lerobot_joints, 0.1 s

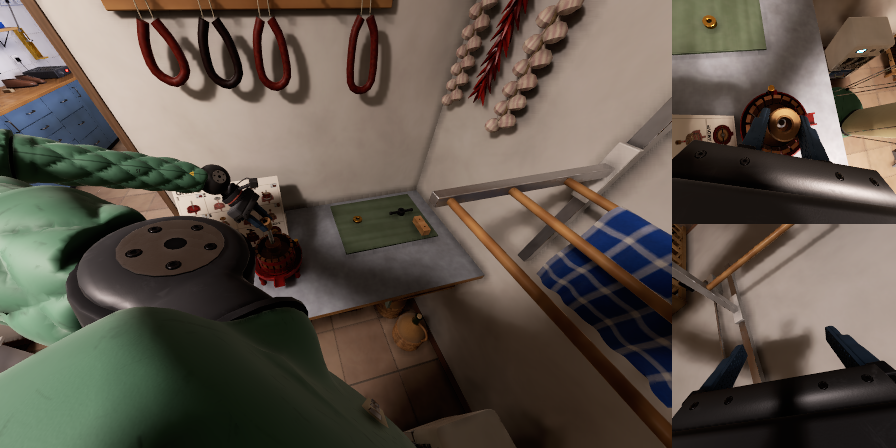R joints 58 143 -24 131 -66 68 -121, 332 -595 1639, 59 -32 -74, 67 71 23, 110. L joints 69 124 -103 128 -61 40 -71, 311 617 1063, 36 -44 -82, -77 -64 0, 39. Torso joints 858. Base. Head 46 46. Camera 105 60 1619, 49 50 -72, 72 -70 0
{"right_j1.pos": 57.8, "right_j2.pos": 143.1, "right_j3.pos": -24.0, "right_j4.pos": 130.9, "right_j5.pos": -66.4, "right_j6.pos": 68.4, "right_j7.pos": -120.6, "right_grip.pos": 100, "left_j1.pos": 69.5, "left_j2.pos": 124.4, "left_j3.pos": -103.2, "left_j4.pos": 128.2, "left_j5.pos": -61.3, "left_j6.pos": 39.9, "left_j7.pos": -71.3, "left_grip.pos": 35, "t1.pos": 857.8, "forward.pos": 0.0, "left.pos": 0.0, "turn_left.pos": 0.0, "pan.pos": 45.7, "tilt.pos": 45.9}

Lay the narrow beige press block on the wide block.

{"right_j1.pos": 57.8, "right_j2.pos": 143.1, "right_j3.pos": -24.0, "right_j4.pos": 130.9, "right_j5.pos": -66.4, "right_j6.pos": 68.4, "right_j7.pos": -120.7, "right_grip.pos": 100, "left_j1.pos": 69.3, "left_j2.pos": 123.4, "left_j3.pos": -104.2, "left_j4.pos": 128.1, "left_j5.pos": -61.8, "left_j6.pos": 38.5, "left_j7.pos": -71.2, "left_grip.pos": 27, "t1.pos": 857.8, "forward.pos": 0.1, "left.pos": 0.0, "turn_left.pos": 0.0, "pan.pos": 45.7, "tilt.pos": 45.9}
